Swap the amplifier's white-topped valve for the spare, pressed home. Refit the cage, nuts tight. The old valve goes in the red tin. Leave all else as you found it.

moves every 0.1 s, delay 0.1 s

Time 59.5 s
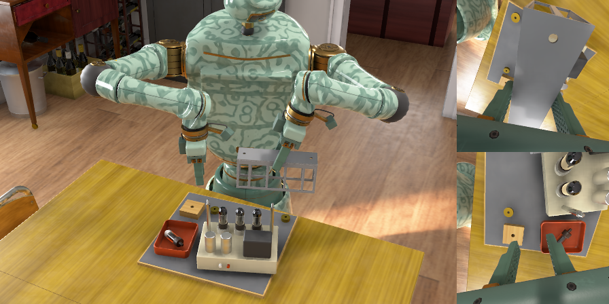C532 R474716567504600499507498400040e406658601 L521693548467594505488501401053e594668578

R485501513501494503500 L455503490499500501500
R494501507 L467519493
L480535495
L492546498
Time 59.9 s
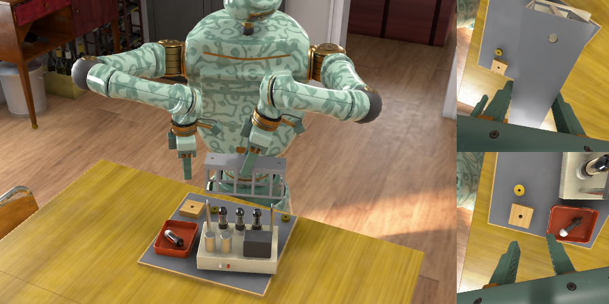C532 R469716571500600500514499401040e404657604 L504697544467594504488500401053e581671576

R500499500 L499548500
L501543500
L501533501
L501522501
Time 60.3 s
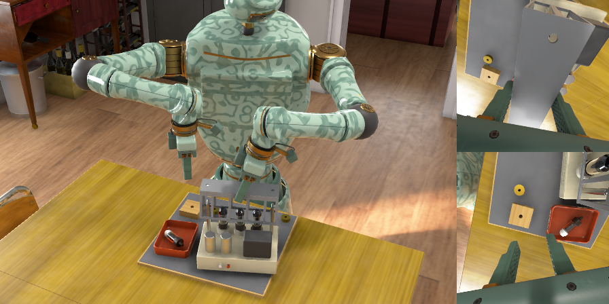C532 R469716571500600500514500401040e404657604 L503716543466594504488500401053e582683577

L500511501
L500504501
hold
hold
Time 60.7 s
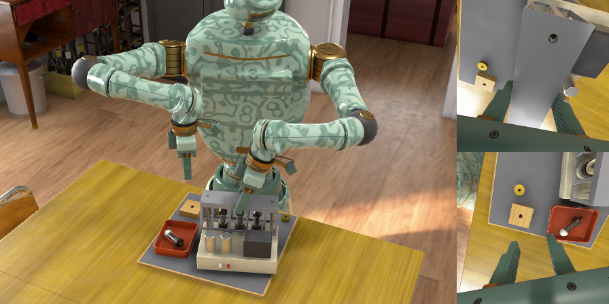C532 R469716571500600500514500401040e404657604 L503721543466594504488500401053e582685577

L501502501
L501505501
L501504501
hold
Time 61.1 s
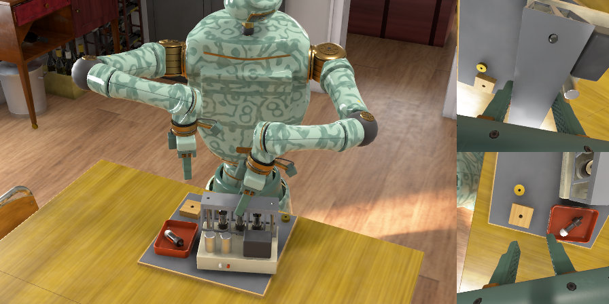C532 R469716571500600500514500401040e404657604 L503723543466594504488500401053e583686577

hold
hold
L500504500
L500507500500500499519
L501508500
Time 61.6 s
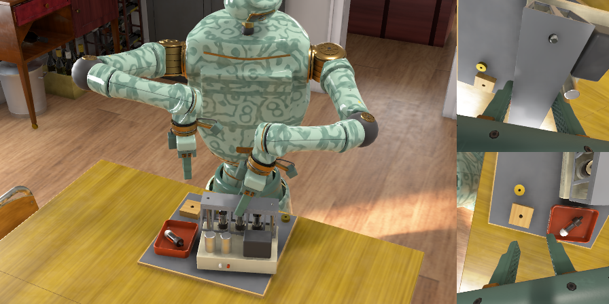C532 R469716571500600500514500401040e404657604 L503724543465593504488500401068e583687577

L500504500
hold
L500497501
L500490500500499498500
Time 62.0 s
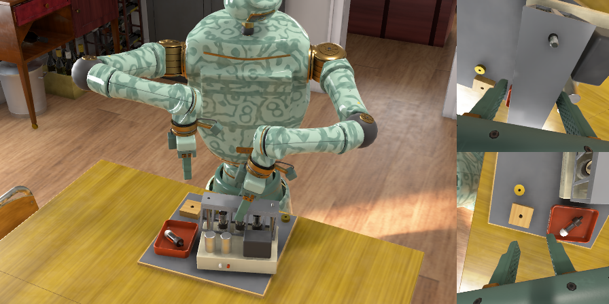C532 R469716571500600500514500401040e404657604 L503725543466594504488500401072e583687577

L502480501500498496500
L510473508500497494500
L520473515499496492500
L531483523500495491500
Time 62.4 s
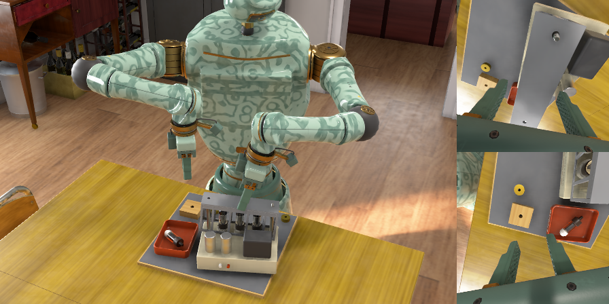C532 R469716571500600500514500401040e404657604 L507715546474597502492500400072e584679576

R502500501 L539494530500495491500
R508505503 L543500533500495492500
R515510506 L543503533501495491500
R524516509 L539514531501495490500
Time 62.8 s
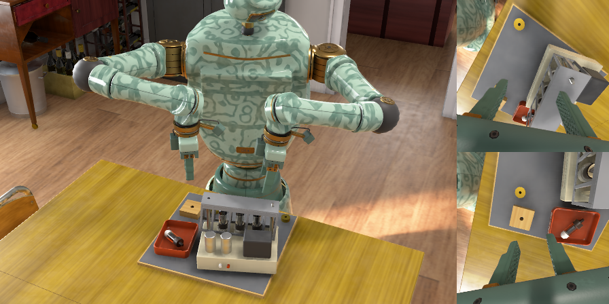C532 R472719572500600500514500401040e406659602 L525714559486599500500500400072e599676580

R531522511 L532527527501494490468
R531530511 L524540521501495492500
R526536510500500500500 L516547514500496493500
R516540506 L508548508
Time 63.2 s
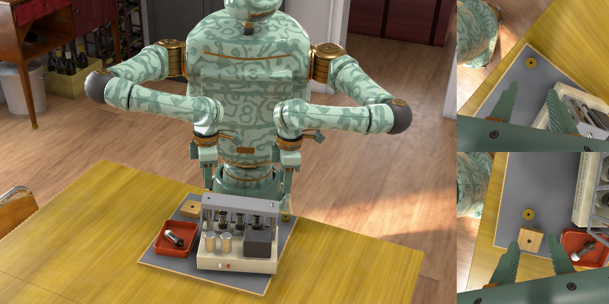C532 R485731577500600500514500401040e415666595 L535730568499600500508500400040e606683584

R506540503500500500500 L503544503
R501531502 L501534501
R500520501 L500523501
R500510501 L500511501
